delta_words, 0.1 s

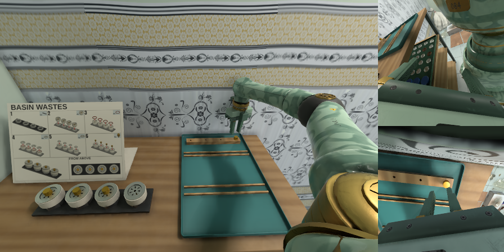R 222 423 612, 0 100 0, 93 0 38, 29. L -142 523 9, 84 45 31, -6 63 -77, 110. Base. Head -43 33. Camera 505, 0 54 84, 100 0 0

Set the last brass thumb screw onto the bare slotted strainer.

R right 13 down 10 away 9 tipaway 0 L right 0
